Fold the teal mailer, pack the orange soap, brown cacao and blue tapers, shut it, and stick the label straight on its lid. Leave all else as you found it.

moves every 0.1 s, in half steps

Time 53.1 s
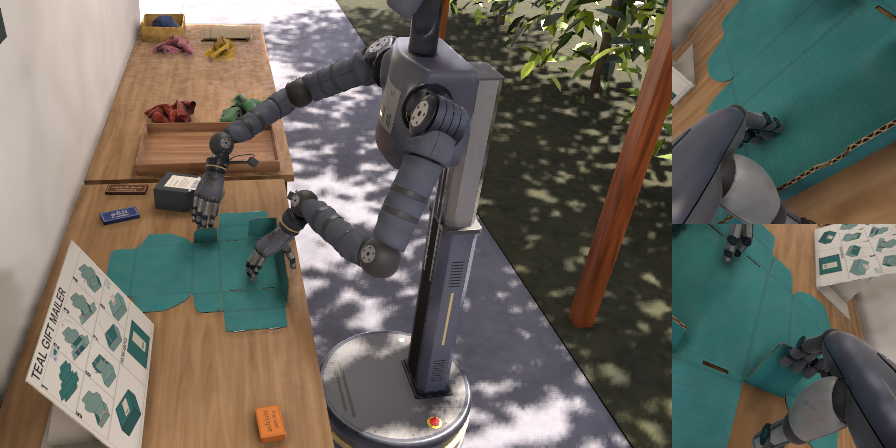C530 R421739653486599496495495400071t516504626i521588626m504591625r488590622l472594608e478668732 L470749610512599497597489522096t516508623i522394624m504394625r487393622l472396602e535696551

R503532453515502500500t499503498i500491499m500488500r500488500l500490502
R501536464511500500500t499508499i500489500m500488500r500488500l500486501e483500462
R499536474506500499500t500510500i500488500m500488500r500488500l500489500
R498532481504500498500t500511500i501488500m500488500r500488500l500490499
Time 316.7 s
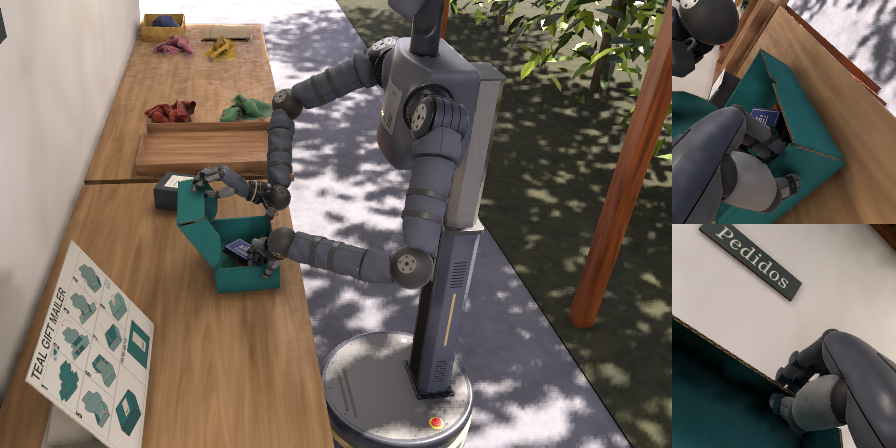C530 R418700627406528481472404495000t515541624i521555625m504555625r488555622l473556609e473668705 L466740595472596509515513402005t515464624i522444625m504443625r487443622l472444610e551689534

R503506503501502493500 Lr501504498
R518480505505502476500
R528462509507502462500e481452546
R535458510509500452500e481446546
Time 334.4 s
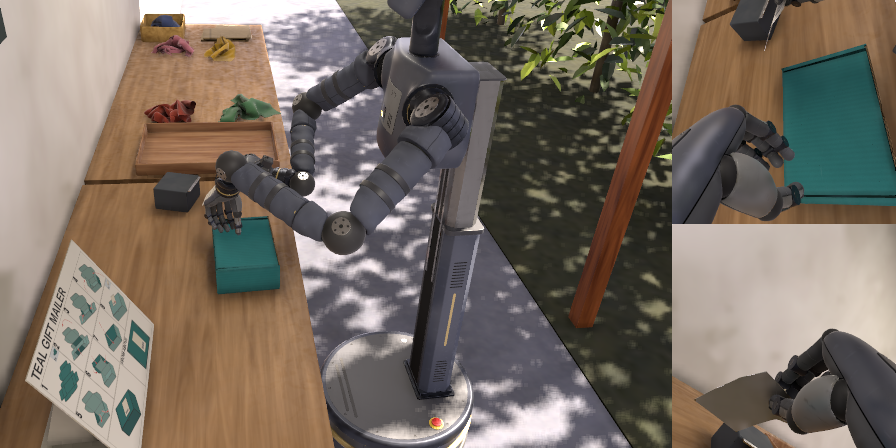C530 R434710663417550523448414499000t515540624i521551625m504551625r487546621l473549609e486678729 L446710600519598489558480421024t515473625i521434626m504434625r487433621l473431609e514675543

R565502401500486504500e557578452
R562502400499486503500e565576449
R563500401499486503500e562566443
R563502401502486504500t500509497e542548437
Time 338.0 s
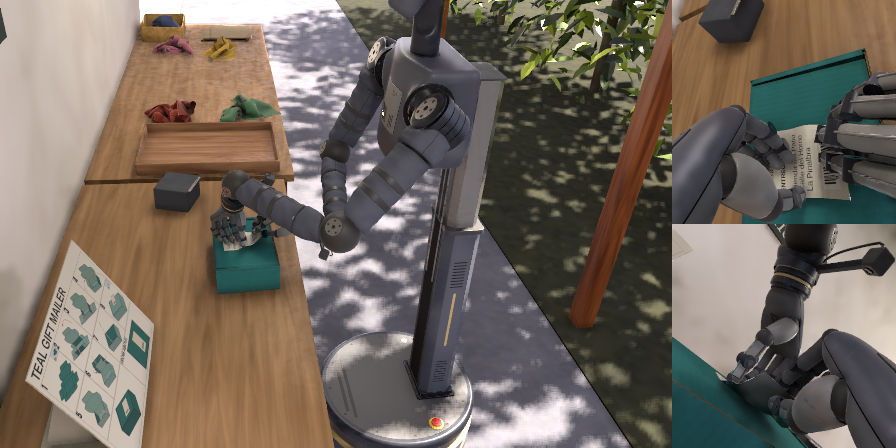C530 R458728625412547508453413490000t515539624i521550625m504552625r487546621l473549609e509703701 L445732619519598490558480421023t515477625i521439624m504437624r487434621l473431609e512684558

L506530495t500495499i501493502m500496502
Li501491502m500494502r500498501
Lt499493499i501490503m499493503
R497504499 Lt499492498i501489503m499492503r500497502
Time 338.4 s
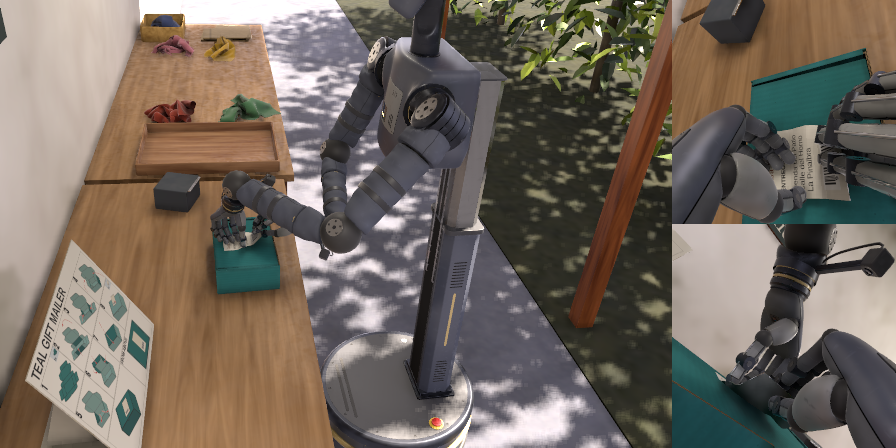C530 R458728625412547508453412490000t515539625i521550626m504552625r487546621l473549609e509703701 L445732619518598490559481421024t515477625i521439623m504437623r487435621l473431609e512684558

Lt499491498i501488503
Lt499491498i501487504m499491504r500497502
Lt499491498i501486504
Rt501510496m501496499 Lt500490498i501485504m499491504
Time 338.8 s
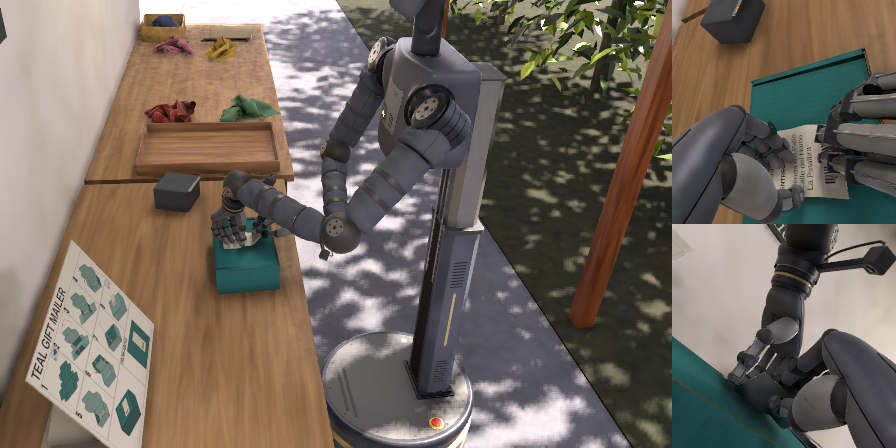C530 R458728625412547508453412490000t515539625i521550626m504552625r487546621l473549609e510703700 L445732619517598490559481421023t515475625i521438624m504436624r488433622l473431609e513684557

Rt500504499i500498500m500498500 L505534496t500490498i501484503r500497501
Rt500499500i500501500m500501500 L505536498t500490498i501483503m500491503
Rt500499500i500503501m500503500r500502500l500502500 Lm500490504
Rt500498499i500504500m500504499r500504500l500504500 Lt500489498i501482503
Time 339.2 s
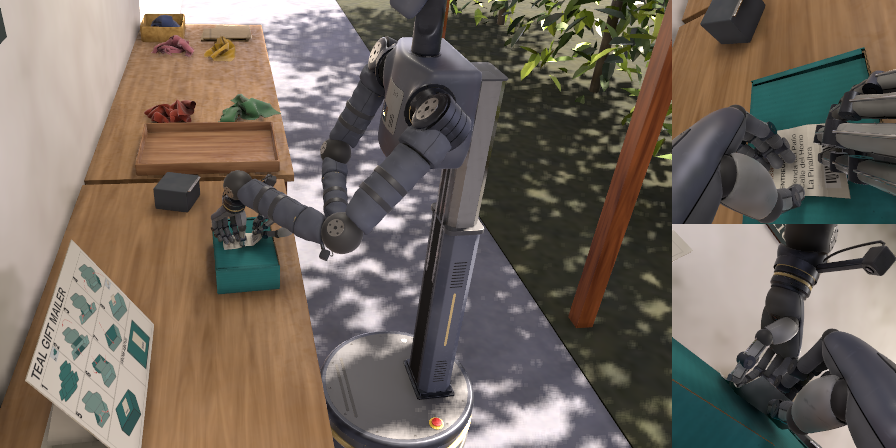C530 R458728625412546508453412490002t515535625i521550626m504553626r487547621l473550609e510703700 L445732619517598490559482421023t515475625i521438625m504435624r488433622l473431609e513684557

Rt500498499i500507500m500505499r500505500l500505500 Li501481503m500490504
Rt500494499i500508499m500509500r500512501l499512500 Li501480503m500489504
R498502501502498490500i500510500r500509500l499510500 L504536498t499488497r500498501
R501500502504498479500i500508500r500508500l500506500 Li500479502m500489504
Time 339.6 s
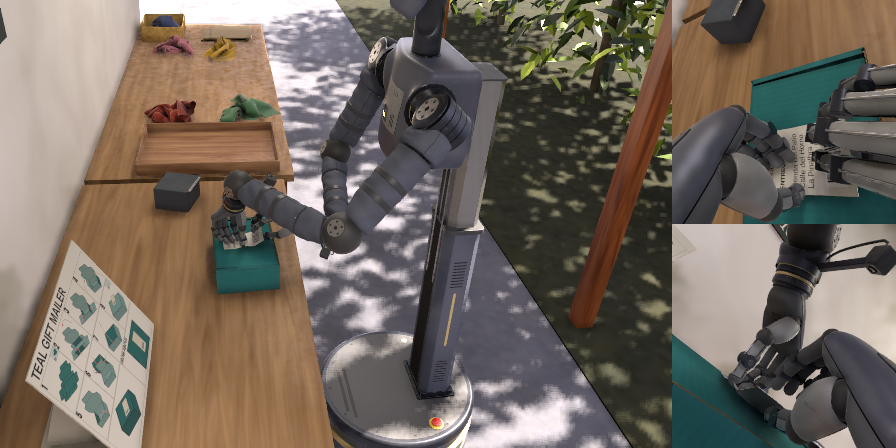C530 R458728625413549508451414489018t514527625i521558625m504561625r487558621l472560609e509703701 L445732619517598490559482421023t515474625i521437625m504435624r488432622l473431609e513684557

R505498502505500472500t501501499m500501500r500505500l500505500
R510500502508500468500 Lt499488497i500478502m499488504
R517500503508498468500t499503499 Lr500499501
R526500504506498469500t498502499 Lt500487497i501478502m499487505
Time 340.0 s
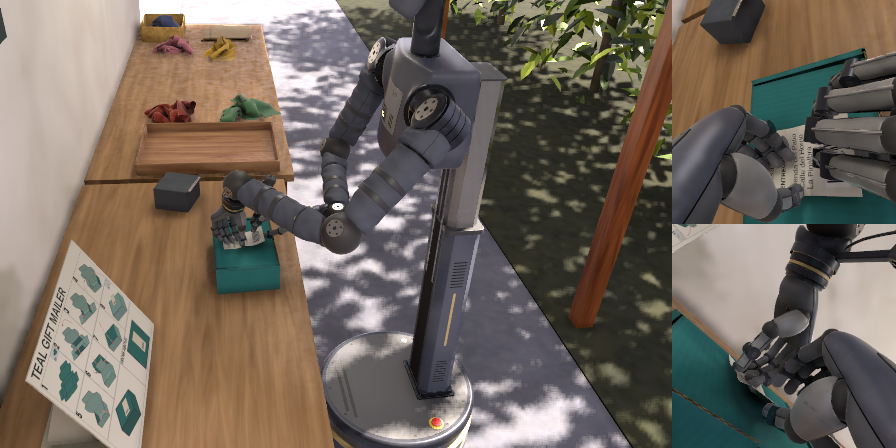C530 R460728626427567511432428485017t518530624i521562625m504563625r487562621l472565609e509703704 L445732619518598490558482421025t515474625i521435625m504435624r488433622l473431609e513684557

R535500504505500476500t497501499e508502507 Lt500487497i501478502
R540498506503500483500t496499499e509502505 Li501481502
R518502505t499501500 Li501483502
Rt500501501 Li501485502r500500499
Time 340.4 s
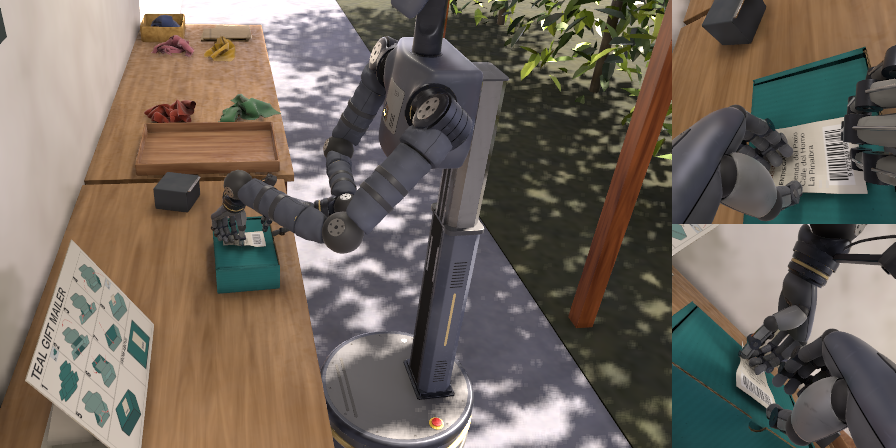C530 R467727626433574512426435484017t514530623i521562625m504563625r487563621l472565609e511703706 L445731619517598490559482421025t514471624i520429626m504432625r488432623l473431609e513684557

Li502486501m500490504r500501499
R492506501499500498500 Li502487501
R495506502 Lt501491498i502487502
R496502520 L504534498497502493500i502488502
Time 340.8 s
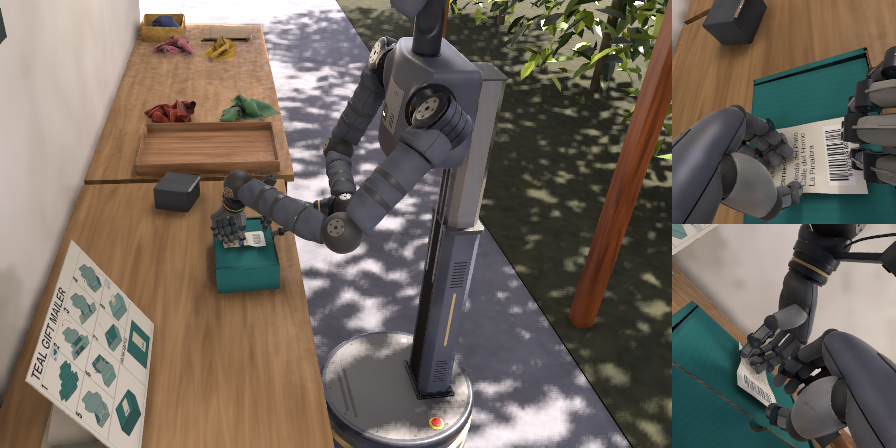C530 R467728627434574512425435484016t515531624i521562625m504563625r487563621l472565609e511703706 L445731619517598490559482421025t515471624i521430626m504433625r488433622l473431609e513684557

R495498542 L504530500i502489502m500490505
R492502565 L503524501i502490501m500491504
R488510580e497482576 L503520503t500492498i502491501
R482522578e495480572 L503520503t501493498i501493501
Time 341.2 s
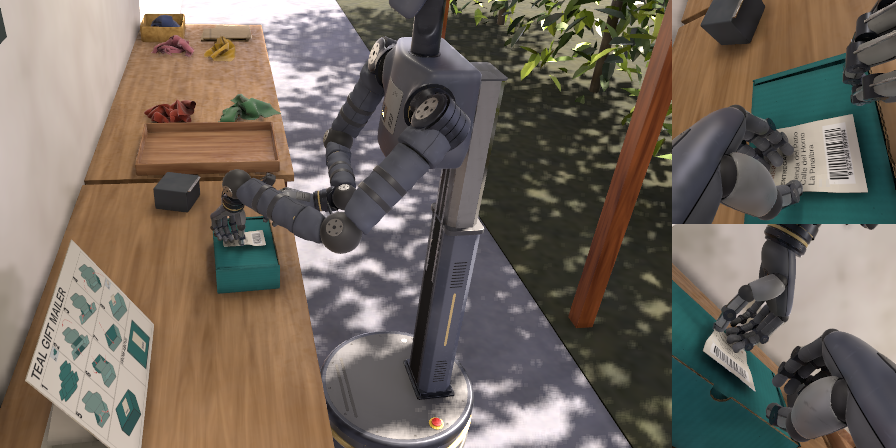C530 R466728639434574512425436484016t515531624i521562625m504563625r487563621l472565609e512701718 L445731619517598490558481421025t515470624i522428627m504432626r488433622l473431609e512684557

R482534567e500480559 L503520503i501495501m500492503
R486540541 L507520501t501494498i500496501
R490538516 L511520504i500497501
R493528503 L518520505t500496498i500499500m500493502
